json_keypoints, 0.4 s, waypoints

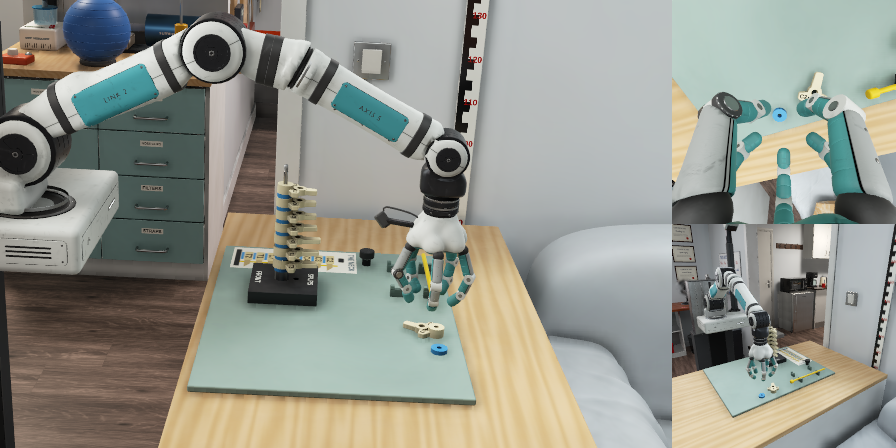R 744 -22 115, -1 1 -100, 96 28 -1, 59, tips 0 -38 146, 35 -11 147, 22 30 147, -22 30 147, -35 -12 147. Base. Camera 529 -1547 802, 3 94 -35, 100 -1 6
{"arm": {"points": [745.5, -22.4, 234.6, 706.1, -33.1, 115.0, 781.6, -10.6, 114.2], "thumb": [0.0, -37.7, 146.4], "index": [35.4, -11.4, 146.7], "middle": [21.9, 30.0, 146.7], "ring": [-22.3, 30.0, 147.0], "little": [-35.4, -11.5, 146.8]}, "base": [0.0, 0.0, 0.000]}

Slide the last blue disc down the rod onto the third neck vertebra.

{"arm": {"points": [766.3, -39.1, 180.3, 728.0, -51.4, 60.5, 803.3, -27.5, 60.0], "thumb": [0.0, -37.4, 146.6], "index": [34.5, -10.9, 146.7], "middle": [21.6, 29.1, 146.7], "ring": [-21.3, 29.0, 147.0], "little": [-34.5, -11.0, 146.8]}}
